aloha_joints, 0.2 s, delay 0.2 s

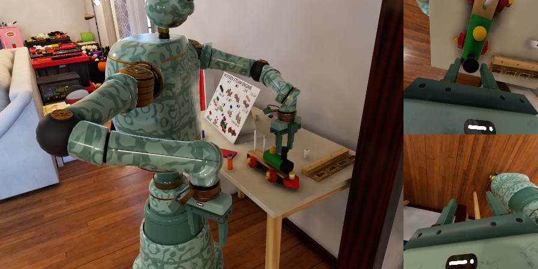R joints 82 95 -94 118 -123 88 -76, 321 -467 181, 0 0 -100, -96 26 0, 68. L joints 77 21 -86 90 107 -105 -120, 469 69 150, -1 0 -100, 68 74 -1, 46. Torso joints 373. Base. Camera 500 -999 711, -29 86 -43, 96 29 -6
[1.350, 0.371, -1.509, 1.579, 1.863, -1.840, -2.096, 0.42, 1.427, 1.656, -1.633, 2.066, -2.152, 1.544, -1.329, 0.62, 0.373, 0.000, 0.000, 0.000]

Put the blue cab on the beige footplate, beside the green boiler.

[1.483, 0.510, -1.547, 1.785, 2.010, -1.880, -1.724, 0.67, 1.427, 1.656, -1.633, 2.067, -2.153, 1.543, -1.327, 0.62, 0.373, 0.000, 0.000, 0.000]
